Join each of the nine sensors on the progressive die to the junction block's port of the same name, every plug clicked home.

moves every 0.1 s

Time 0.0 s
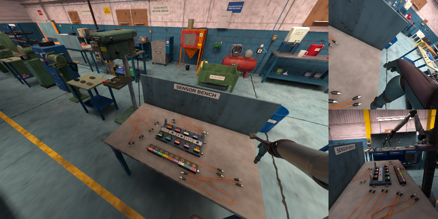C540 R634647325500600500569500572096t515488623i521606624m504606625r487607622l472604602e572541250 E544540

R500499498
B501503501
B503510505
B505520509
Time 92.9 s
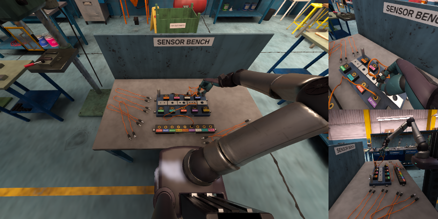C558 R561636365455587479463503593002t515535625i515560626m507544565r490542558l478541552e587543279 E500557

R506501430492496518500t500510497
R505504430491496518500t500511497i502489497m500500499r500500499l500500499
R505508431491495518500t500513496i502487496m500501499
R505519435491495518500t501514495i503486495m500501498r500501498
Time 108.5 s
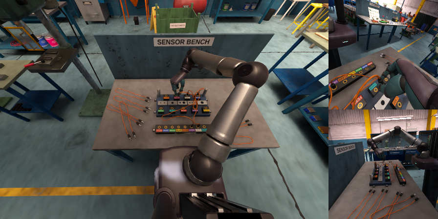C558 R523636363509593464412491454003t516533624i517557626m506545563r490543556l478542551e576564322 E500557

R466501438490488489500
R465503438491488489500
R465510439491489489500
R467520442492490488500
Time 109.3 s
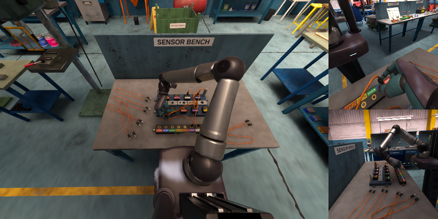C558 R506651331542578453424502435003t516533624i517557626m506545563r490543556l478542551e559564328 E500557

R492556486496492490500
R495547491497494493500
R498535495
R500525497
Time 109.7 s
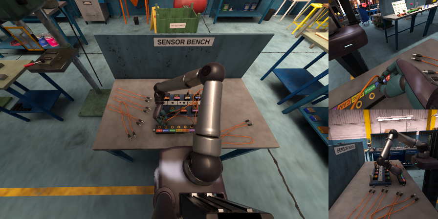C558 R504669327553571454430506429003t516533624i517557626m506545563r490543556l478542551e551575337 E500557

R501514498
R501506499
hold
hold
hold
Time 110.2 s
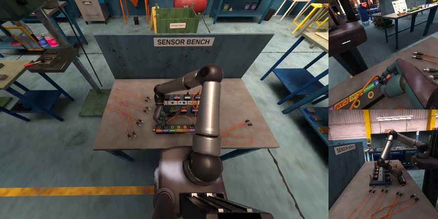C558 R504671327553571454430506429003t516533624i517557626m506545563r490543556l478542551e550577338 E500557

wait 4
R501501499499500500500
R501504499
R501505499
R501505500
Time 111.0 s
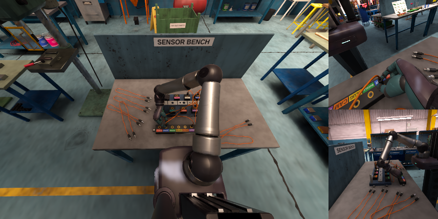C558 R504672327553571453430505429003t516533624i517557626m506545563r490543556l478542551e550579339 E500557

R501504500
R501504499
R501504499499500501500
R501503499498500502500
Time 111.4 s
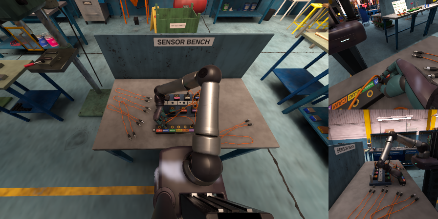C558 R504674327553571453430505429003t517533624i517557626m506545563r490543556l478542551e550580339 E500557

R501503499
R501503499498500502500
hold
hold
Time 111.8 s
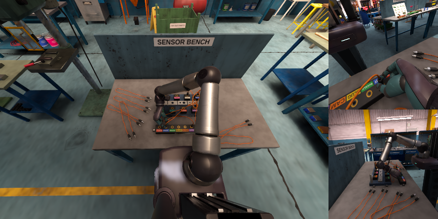C558 R504675327552570451430502428003t518533624i517557626m506545563r490543556l478542551e550582340 E500557

hold
R502503500499500502500t502524490i503477489
R503505500497500504500t502527489i504474488
R503506501496500505500t502527488i504474487
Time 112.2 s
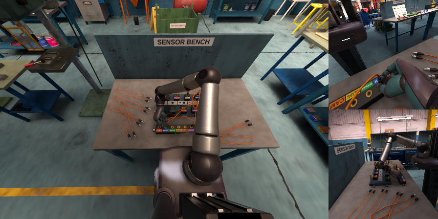C558 R504675327550571450430499428002t518534624i516557625m506545563r490543556l478542551e551583340 E500557

R503507501495500505500
R503508501496500504500
R503507500496501504500t501526489i505473487
R502505500
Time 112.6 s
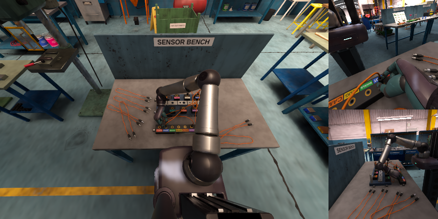C558 R504677328547570446430491429001t519535623i516558626m506545563r490543556l478542551e553587342 E500557

R502505500
hold
hold
R502505499500500501500
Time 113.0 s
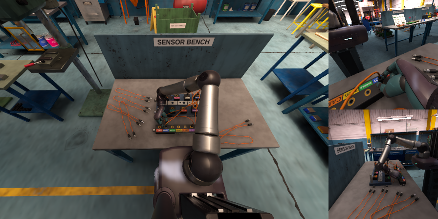C558 R504677328545570445430490429001t520535623i517558626m506545563r490543556l478542551e553588342 E500557

R503506499499500502500t498525490
hold
hold
R502506499
hold
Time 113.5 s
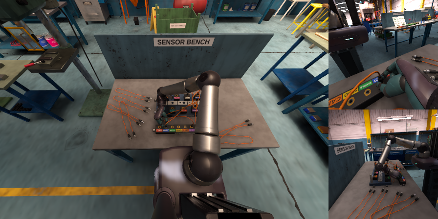C558 R504677328544570444430487429001t520536623i517558626m506545563r490543556l478542551e553589342 E500557

hold
R502503499504500497500
R501500498507500494500
R501498498509500492500
R501498498508500493500t499525489i504471486
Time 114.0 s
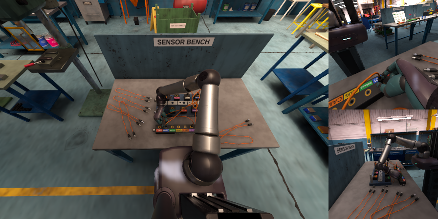C558 R504677328547570447430493429001t519535624i517558626m506545563r490543556l478542551e552585341 E500557

R501498499506500495500
hold
Rt502526489
hold
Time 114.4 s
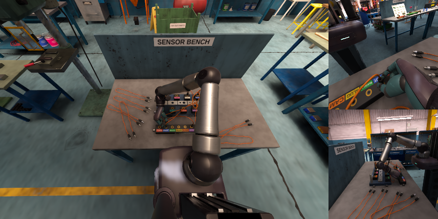C558 R504676327551571451430501429002t517535624i517558626m506545563r490543556l478542551e551583340 E500557

hold
Rt501514495i501485494
Rt499500500i500499500
R501499500t500498500i500502500
Rt501496500i501504500
Rt500495500i500505499m500500502r500499502l500499501
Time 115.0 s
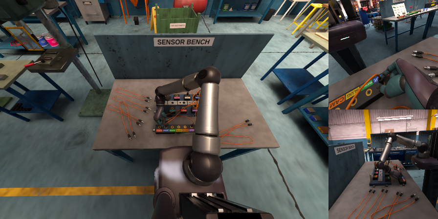C558 R504676328551571451430501429006t517532624i516561626m506545563r490543556l478542551e551582340 E500557

Rt499496500i499505499m500499505r500500504l501497503
Ri499503499m500499504r500499504l500499504
Ri499501500m500499507r500497504l500499503
R498495501t499500500r500497504l501500506
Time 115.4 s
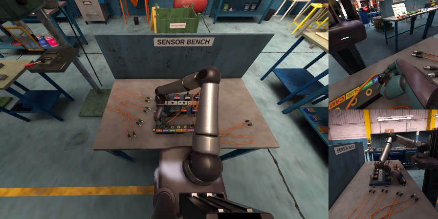C558 R504676328551571451430501429011t516529624i516566625m506544567r490542560l478540554e551582340 E500557

R494486505m500500505r500499505
R493475508500503500500i500499500
R495466508500509500500m500500502r500500502l500500501
R500461506500516500500r500500501
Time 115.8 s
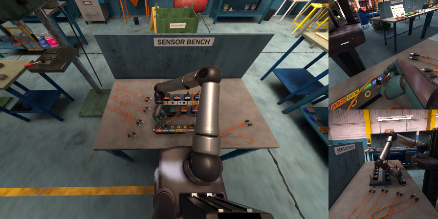C558 R502670330549571450428502431011t515529624i515565625m506543573r490540565l479540559e551579339 E500557

R505458503499521500500r500500501
R511459499499523500500
R517461496500524500500
R524466492500525500500
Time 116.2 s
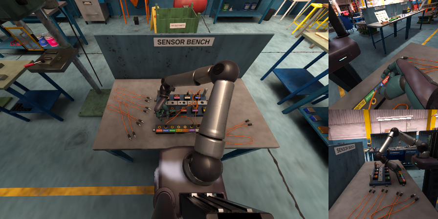C558 R504656330535571439413501451010t515529624i515565625m507543574r490540566l479539559e561568331 E500557

R531471489500525500500
R536478486500525501500
R540485485500525501500
R541491484500525500500
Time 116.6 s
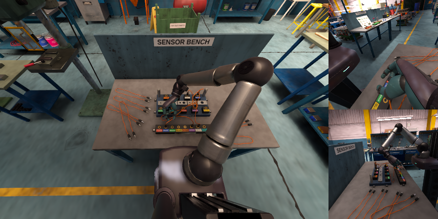C558 R514648326516571432402501479010t515529624i515565625m507543574r490540566l479539559e574557316 E500557

R542495483500525500500
R543497483500525500500
R543499482500524500500
R543500482500524500500
